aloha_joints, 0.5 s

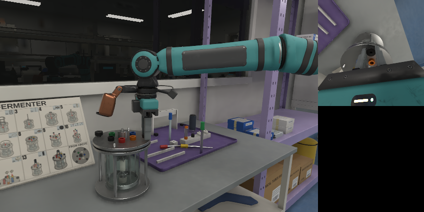R joints -42 8 87 0 84 -27, 569 453 990, 0 0 -100, -93 37 0, 24. Base. Camera 18 842 1212, 77 -61 -19, -62 -78 2
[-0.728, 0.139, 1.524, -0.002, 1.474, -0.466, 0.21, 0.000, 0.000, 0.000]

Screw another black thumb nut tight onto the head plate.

[-0.729, 0.138, 1.527, -0.003, 1.468, 0.769, 0.00, 0.000, 0.000, 0.000]
